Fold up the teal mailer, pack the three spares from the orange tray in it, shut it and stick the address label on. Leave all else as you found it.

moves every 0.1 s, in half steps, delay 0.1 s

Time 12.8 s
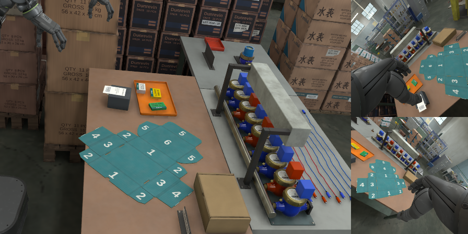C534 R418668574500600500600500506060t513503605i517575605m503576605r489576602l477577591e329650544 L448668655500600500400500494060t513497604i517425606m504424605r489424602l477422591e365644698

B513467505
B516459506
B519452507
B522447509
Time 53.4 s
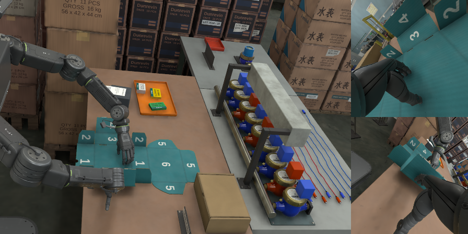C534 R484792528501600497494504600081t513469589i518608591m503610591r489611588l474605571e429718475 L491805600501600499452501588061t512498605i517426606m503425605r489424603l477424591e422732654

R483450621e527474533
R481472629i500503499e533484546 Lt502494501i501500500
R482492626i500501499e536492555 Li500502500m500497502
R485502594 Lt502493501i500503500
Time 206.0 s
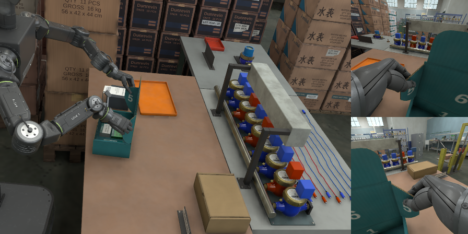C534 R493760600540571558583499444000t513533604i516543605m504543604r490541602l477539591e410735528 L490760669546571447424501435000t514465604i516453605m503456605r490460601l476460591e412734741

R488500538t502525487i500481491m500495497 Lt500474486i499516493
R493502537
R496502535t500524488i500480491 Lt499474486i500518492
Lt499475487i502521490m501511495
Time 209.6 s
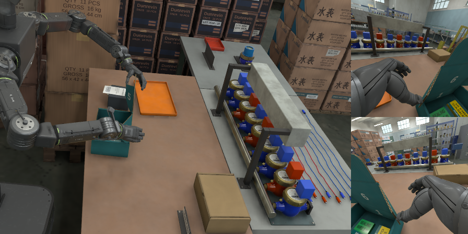C534 R496760592498564576600500503062t513502605i517577606m503577606r489577602l477578591e408725522 L493760683503564423400500497063t513498604i518423606m503423605r490423603l477422591e405718753

R477500528 L478498469
R472500531 L472500466
R469500538 L470498460
R471498544t501501500 L471500452t501498501
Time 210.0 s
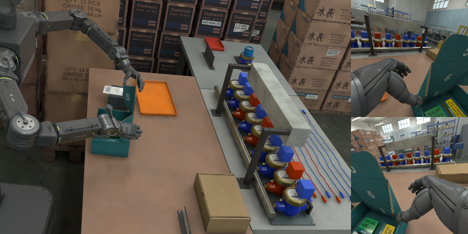C534 R493760596497564576600500504063t512501605i517577606m503577606r489577602l477578591e408724522 L490760678503564424400500497063t512499604i518423606m503423605r490423603l477422591e406715753

R476498545 L478498450
R484498543t501501500 L486500455
R490498537 L493500462500498500500t502499500
R494500532t502501500 L496500467
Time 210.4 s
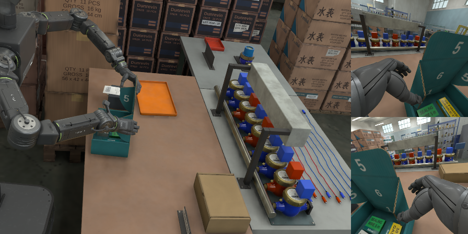C534 R490760603497565576600500504063t511501604i517577606m503577606r489577602l477578591e409724522 L487760671502564424400500497062t512498605i518423606m503423605r490423603l477422591e407715752

R496500524 L498498478
hold
Rt503502500
hold
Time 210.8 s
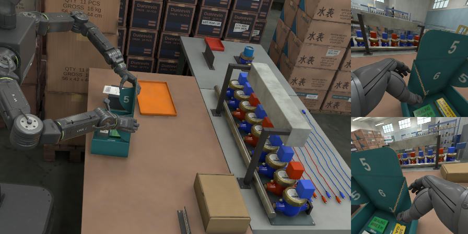C534 R490760606497564576600500504063t512502604i517577606m503577606r489577602l477578591e410725523 L487760668503564424400500496062t512498605i518423606m503423605r490423603l477422591e408717750

hold
Lt502499500
Rt501504501m500499500r500498500l500498501 L499500498t501498500m500502500r500501500l500502501
R507498503t500507501i500497500m500495500r500494500l500495501 L507498496t500495500i500503500m500505500r500504500l500505501
R520496506503500501500t500506500 L519496493497500499500t500495500
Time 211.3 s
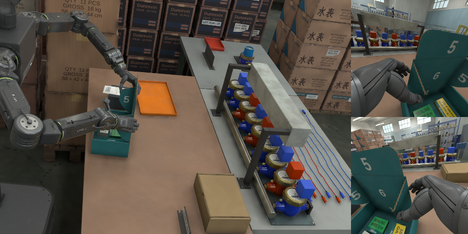C534 R490760606497564576600500504060t513504605i517577606m503576606r489576602l477577591e411725523 L487760668503564424400500496061t513497604i518423606m503424605r490424603l477424591e408717750

R524496509t500499500i501500500m500495500r500495500l500494500 L523496491t500495500i500503500m500505500r500504500l500505500
R522496512i501502500m500495500r500495500l500495500 L520498487t501500500i500498500m500505500r500504500l499504500
R513498513502500499500m500495500r500495500l500495500 L515498486497498499500m500505500r500505500l499504500
R509498515504500500500m500495500r500495500l500495500 L510498486497498499500t501489500i500504500m500502499l499500500
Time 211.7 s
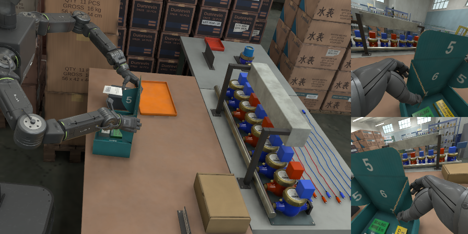C534 R493760607496564577600500504058t512502605i518577606m503569606r489569602l477569592e413726525 L491760666503564423400500496058t512497604i518424606m503430605r490429603l477431592e411717749

R506498517t501500500m501495500r500495500l500495500 L507498484494500499500t502473498i500513500m501505499l500499500
R504500521504500500500m501495500r500495500l500495500 L506500480t503461492i500519498m501508498
R503500524504500500500t501501500i500501500m502495500r500495500l500495500 L505500478494502499500t503461492i500519499m502511499
R504500521504500500500t501507501i500499500m501499500r500504500l500506500 L504500479t503462491
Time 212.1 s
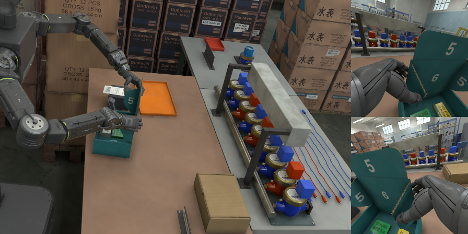C534 R495760609497562578600500504061t512498604i518578606m503566605r489563602l477563592e414726526 L492760665504562422400500495055t512494605i518425605m502428605r490432603l477430592e412718747

R503498520504500500500t501512501i499496500m500500499 L502500480496500500500
R502498515504500500500t501513500i499495500m500500499r500504500l500505500 L503500482496500500500
R502500515504500500500t501508500i500497500m500499500r501500500 L503500482496500500500
R502500515504500500500t501507500i500496500m500497500r500499500l500497500 L504500483494500499500
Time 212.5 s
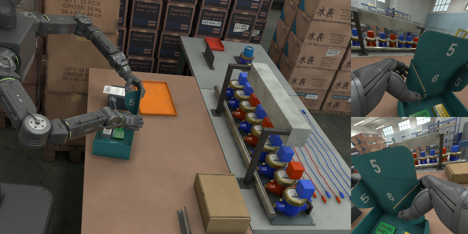C534 R496760612496560580600500504049t511508605i517574606m503565605r489567602l477569592e416728528 L494760662503560420400500495055t512493605i519424606m502427605r490432603l477430592e414719746

R502500515504500500500t502506500i500496500m500495500l500496500 L504500483
R502498515t502506500i500495500m500495500l500495500 L503500482494500499500
R503498517504500500500t502505500i500496500m500495500r500499500l500496500 L503500482
R502500518t502507499i500495499m500494499l500496500e515500512 L502500480496502500500e515498486
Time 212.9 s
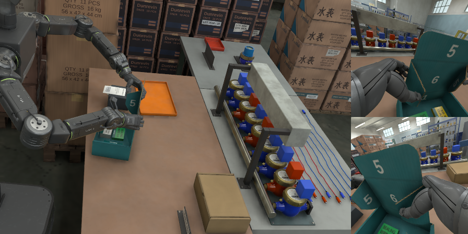C534 R496760614497559581600500504040t511513605i517569606m503561605r489566602l477564592e417728529 L495760660504559419400500495055t513493605i518424606m502427605r490432603l477430592e415720744

R502500518t502509499i500495500m500494500l500496500 L500500481e515498486
Rt501510498i500494499m501493499r500499500l500496500 L497500480e511494491
Rt501511498i500494499m501492499l500496500
R497502514498498501500t501511498i500494499m501491498r500498500l500496500
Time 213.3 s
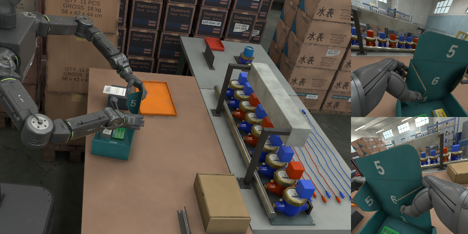C534 R497759615498557582600499503029t512519604i517563605m503558605r490565602l477559592e417728530 L496760660505558419400500494054t514493605i517424606m500427604r490432603l477430592e416720744

Rt501511498i500495500m500491498l500497500
R494502513t501511498i500495500m500490498r500498500l500497500 Lt502465488i500524496m503516499r500501500l500501500
Rt501510497i500495499m500489497r500498500l500497500 Lt503481492i500519495m501516498r500507500l500507500
Rt501510497i500494499m501488497r500498500l500496500 Lt502487495i500517495m500514498r500512500l500512500
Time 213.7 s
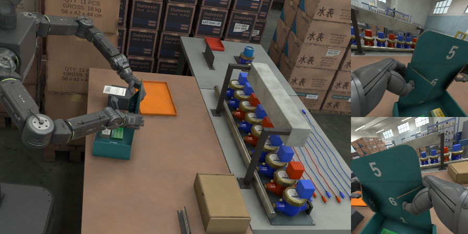C534 R497760616497556582600500503016t513527603i517557604m503555606r490563602l477555592e418728530 L496760658504558419400500495008t514462598i517442604m503441603r490433603l477431592e416720743

Rt501510497i500494498m501488496r500498500l500496500 Lt502487495i499515496m500511498r500514500l500514500
Rt501510497i500495499r500498500 Lt501484492m500508499r500511499l500511500
Rm500493498r500498500l500498500 Lr500508499l500507500
Rt500504499i500500501m500497499r500500499l500501500 Lt501483490m501508498
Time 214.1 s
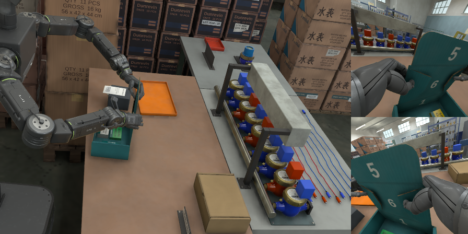C534 R497760616497557582600500504006t513531602i517551603m504549605r490560602l476550592e418728530 L495760658503558418400500496000t514461600i517449603m503449604r490448602l476447592e416720743

Rt500499500i500502501m500501500r500502500l500502500 Lt502481489i501512496m501509497r500504499l500502500
Rt500499500i500503500r500503500l500503500 Lr500504498l500503500
Rt500498500i500503500m500502500r500503501l500503500 Li500512496m501510497
Rt500498500i500504500m500502500r500503500l500503500 Lt502479488i499512496m501510497l501503500
Rt500495500i500505500m500505500r500505500l500505500
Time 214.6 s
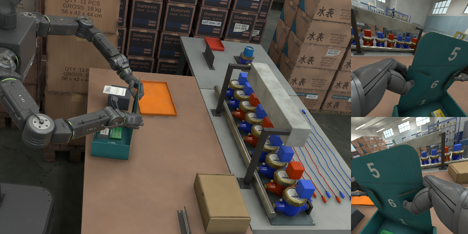C534 R497760616496557582600500504011t513529602i517553604m504551605r490562602l476553592e418728530 L495760658503558418400500496000t514462600i518450604m503450604r489449602l476451592e416720743

Rt500485501i500512501m500515500r500510500l500514500 Li500512496m500511496r501503499
Rt501475501i500517501m500515500r500514500l498519500
Rt501473500i500516501m500517500r500512500l500514500
Rt501478499i500509501m500511500r500506500l502507499 Lt501477487i499513495m500512495l500501500
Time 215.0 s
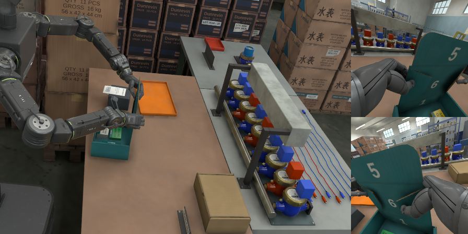C534 R497760616496557582600500504039t512513604i517566605m504563605r490573602l476567593e418728530 L495760658503558418400500496000t514462601i518450604m503450605r490449602l477453592e416720743

Rt501486498r500499500l502502499
Rt502494499r500497500l501503499
R495500496t501500500r500497500l500501500
R493500488t500504501
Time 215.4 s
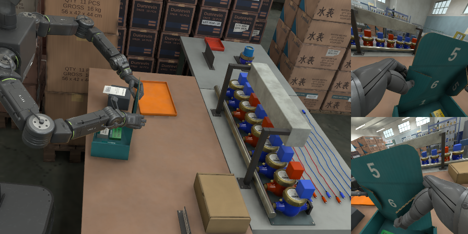C534 R497760616496557582600500504072t513490602i517575606m504574605r490577602l477575591e418728530 L495760658503557418400500496000t514462601i517450604m502450605r490450602l477453592e416720743

R490498476t500506502l500501500
R488498465t499508502l500501500
R488498451t499508501 L496502498m502513494
R489498441t499508500 L496506498
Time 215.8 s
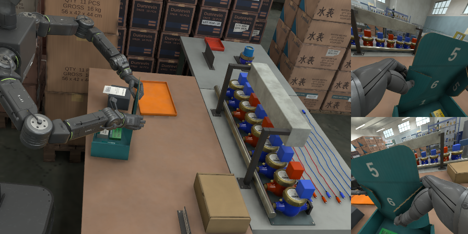C534 R496760613496557582600500504067t514495604i517575606m504574605r490575602l477576591e416728529 L495760658503557418400500496000t514462601i517450605m502450605r490450602l477453592e416720743

R493500431t499507500 L497508499
R499498426 L497510499
R519484436483492496500t500501501 L496512498
R544466457463482493500t500500501
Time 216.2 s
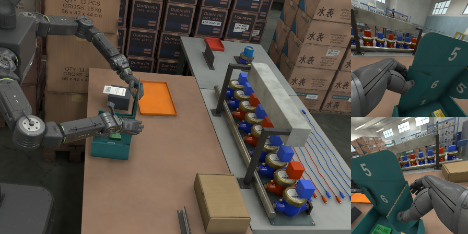C534 R495760604497557582600500504059t512503604i517575606m504574605r490575602l477576591e411727525 L495760658504557418400500496000t514462601i517450605m502450605r490450602l477453592e416720743

R564450475446472489500
R574442487437468489500t500501500 Lt500477487i500512496m502514493r500502499
R573436500435470486500
R567430513436474483500e580434568
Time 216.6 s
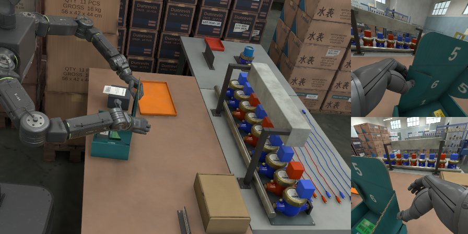C534 R503755597491574566599498516058t512503605i517575606m504574605r490575602l477576591e418724529 L495760658504557418400501496000t515462601i518450605m504450605r490450602l477453592e416720743

R554424537441482477500 L496508498
R542418561450490472500
R527422586461496470500 Lt498477486m498515492
R516430605469500472500
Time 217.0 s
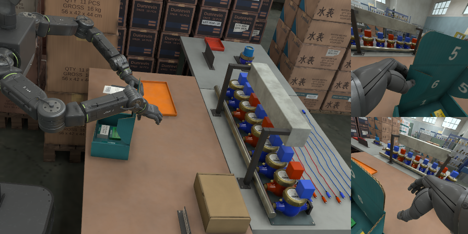C534 R512744600493592538596495529058t513504605i517575606m504574605r490575602l477577591e429714538 L495760658504557418400501496000t516462601i518450605m506450605r490450602l477453592e416720743

R504446620478502480500
R494460631e544468579
R488472637e541474585
R483480640497500499500e537478590
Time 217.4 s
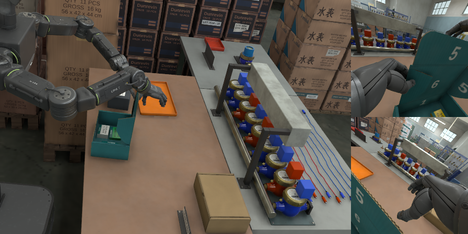C534 R515735617504597525595489530058t513504605i517575606m504574605r490575602l477577591e436708549 L495760658504557418400501496000t516462601i518450605m507450605r490450602l477453592e416720743

R480484639499500503500e534484597
R479486637e532484602 Lt497477486i499511496m498516491r500501500
R475490605500500512500
R468498562499500522500
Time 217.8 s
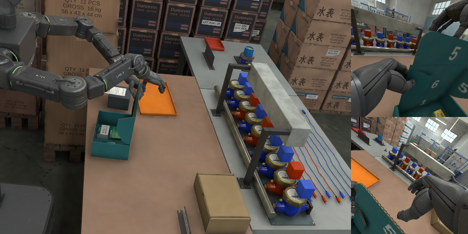C534 R512732639503597523595489530058t513504605i517575606m504574605r490575602l477577591e442704563 L495760658504557418400501496000t515462601i518450605m504450605r490449602l477453592e416720743

R459506525499500529500 Lm503514493r501502500
R451510504498500532500
R444514497497498530500
R440522495498498527500
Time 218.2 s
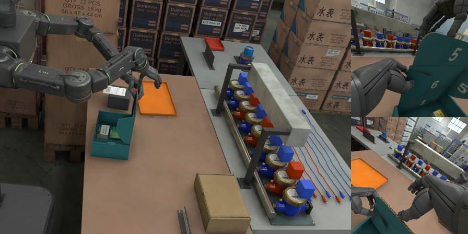C534 R507733647491597523595502530056t512506605i517575606m504574605r490575602l477577591e443703570 L495760658504557418400501496000t514462602i518450605m500451605r490450602l477453592e416719742

R440532495500500519500t502496500 Lt498477487i499509497m504513493r500502499
R440544495t502494500
R446554496t502492499
R453564496t502491499e493526469 Lt499474484i500506497m504513492
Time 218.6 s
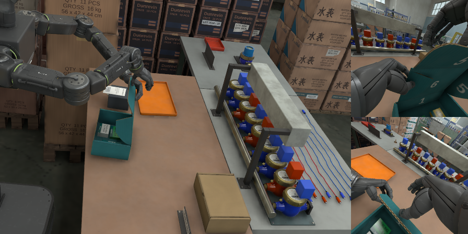C534 R497736646480595522595513530052t512510605i517575606m504574605r490575602l477577591e443705567 L494760658503557418400501496000t513465602i518453604m501452604r489450602l477453592e416719743

R467568497t501490499
R477568498t501490500
R487552498t501490500 Lt498474485i499505498m496515491
R493534497t500492500
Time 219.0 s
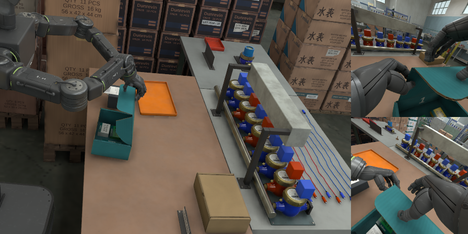C534 R491745646479595522594513530057t514505604i517575606m504574605r490575602l477577591e442709563 L495760658503557418400500496000t514464602i519452604m508452604r490450602l477453592e416721743

Rt499496500
Rt498499500
Rt497502500
Rt497503500 Lt498474485m499515492
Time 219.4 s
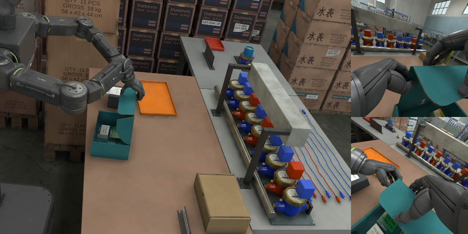C534 R490749646479595522594514530065t515497604i517575606m504574605r490575602l477577591e441711562 L495760658503557418400500496000t514463602i518451604m505452604r490450602l477453592e416720743

Rt497504500
Rt498507501i500499500m500498500r500496500l500498500
Rt499514501i500495500m500496500r500494500l500495501
Rt500521500i500491500m500495500
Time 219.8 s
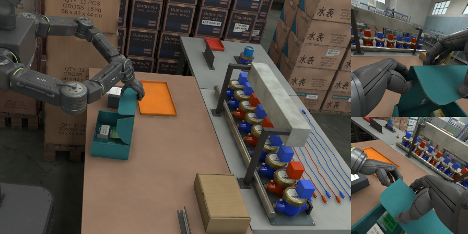C534 R490749646479595522594514530063t514499604i517575606m504574605r490574602l477576591e441711562 L495760658503557418400501496000t514463602i518450604m505451604r490450602l477453592e416720743

Rt500518500i500492500
Rt499510500m500496500r500497500l500497500 Lt499479488i499507498m499513493r501502500
R499504498t499504499m500495499r500495500l500494500 Lt499490495i500503499m499506497r500501500
R496506498t498501500m500496500 Lt500501500i500499500m499500500r500499500
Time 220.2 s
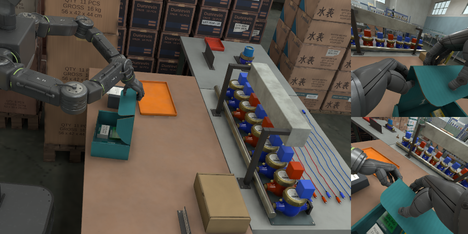C534 R490749646479595522594514530048t514512605i517573606m504571605r490569602l477571592e441711562 L495760658503557418400501496000t514463602i518450605m506451604r490450602l477453592e416720743

Rt498500500i500495500m500497500 L496508500m500499500l500499500
R496506498t498499500i500497500m500498500 L493506504t499501500i500498500m501498500r500498500l500497500
Rt498499500m500499500 L488502512t499500499i500497500m501497500r500497500l500496500
R496504498i500499500 L485500518t499503499i500495500m500495500r500495500l500494500
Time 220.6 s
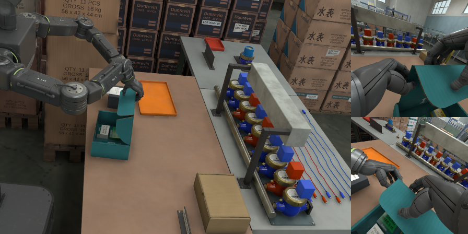C534 R490750646479595523594514530048t515509605i518571606m504568605r490565602l477566592e441711562 L495761659503557418400500496005t515467603i518449605m505450605r490449602l477452592e416721743

R483512496t498499500 L485500528t498512501i500490501m499491501r500491500l500488500
R466522495i500499500r500499500l500499500 L484498536t498515502i500492501
R455528495t498498500i500503500m500506500r500510500l500508500 L486498542t498513501i500496500m498495500l500492500e482472520
R452530494t497497499i500504500m500507500l500511499 L489498547t499505501e480472522
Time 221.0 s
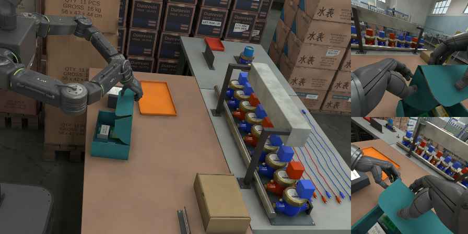C534 R488751646479595522594514530050t515507605i518570606m504568605r490565602l477566592e441712561 L493761662503557418400500496025t513478604i518440605m505441605r490440602l477441592e413720746

R458530493503502501500 L495504538506508494500e489492509
R467528492508504505500t496498499 L506512525510520486500t500498500e493526500
R476526491510508505500 L513518513516530481500e497558488
R478528490511508507500t495499500 L519522507520540476500t500499500e501578476
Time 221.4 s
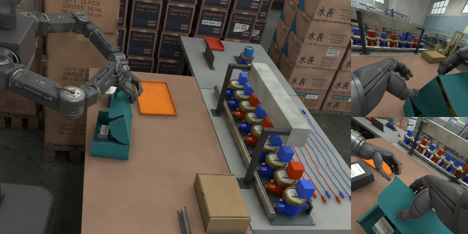C534 R482755646479595524595514529058t515504604i518574606m504574605r490575602l477576591e440714558 L492762669502559419400502499031t512483605i518440605m504439605r490439602l477438592e411718748

R477526493 L520526506523548469500e511578465
R480522494t494501500 L524530509527554464500e521570454
R485516495 L526532508530560461500
Rt494503500 L526534505532562461500
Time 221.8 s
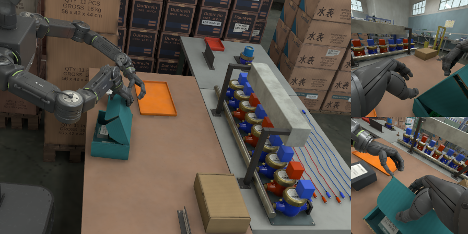C534 R478759645477593529595516527061t515501604i518574606m504575605r490575602l477576591e438717555 L495766671493569428404515523030t512482604i518440605m503439605r490439602l477438592e412729744

Rt494504500 L525536494532562461500
L521540477534562460500
Rt494504500 L516542457534562460500
Rt494505500 L512544439534562460500
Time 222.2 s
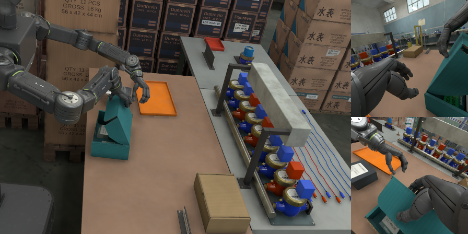C534 R477760645476593529595516526060t513502604i518574606m504575605r490575602l477576591e438717555 L499773672487582444421526556030t512482605i518440605m503439605r490439602l477438592e418735734

L509546426534560460500
L506550419532560461500
Rt495505500 L502552416531558462500
L497552415530554465500
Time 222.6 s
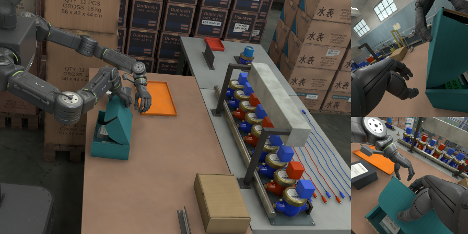C534 R477760645476593529595516526059t513503604i518575606m504575605r490575602l477576591e438717555 L502780662491593463450528582030t512482605i518440605m503439605r490439602l477438592e426736721

L490552419526548470500
L485548430522538475500e519500432
Ri500500499 L478538445515528482500
L478526464510516489500
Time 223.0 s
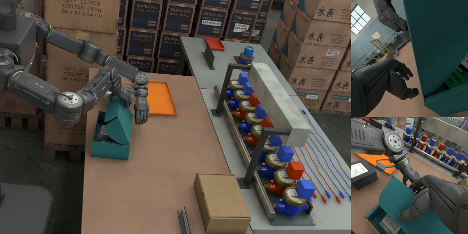C534 R477760645477593529595516526059t512504604i518575605m504575605r490575602l477576591e438717554 L501789650499598478479521595030t512482605i518440605m503439605r490439602l477438592e431736707

L484514482506508494500
Rt495504500i500499500
Rm499499500
Rt496504500i500499501
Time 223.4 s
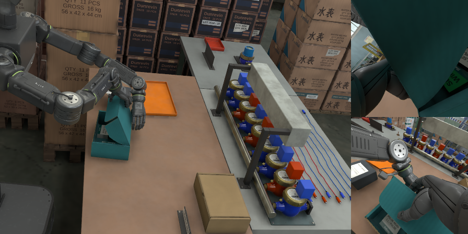C534 R477760645476593529595516526059t512504605i518575605m504575605r490575602l477576591e438717554 L499793646502598483487517598030t512482605i518440605m503439605r490439602l477438592e431737705

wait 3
Rm501498500 L497498499
Rt497503500i500498500 L496498498
hold
L496498498
R499502498
hold
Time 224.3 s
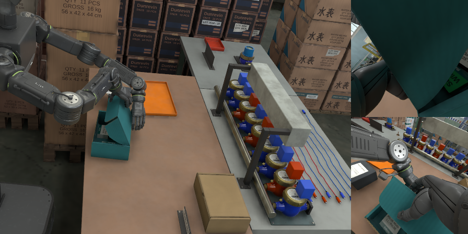C534 R478760645477593529595516526058t512504605i518575605m504574605r490575602l477576591e438717554 L499793646502598483487517598030t512482605i518440605m503439605r490439602l477438592e431737705

hold
R488512491499502487500
R474524485500506474500 Lt501500500
R464536484500506462500
R459542487502504454500t497503499
R458546493503500451500
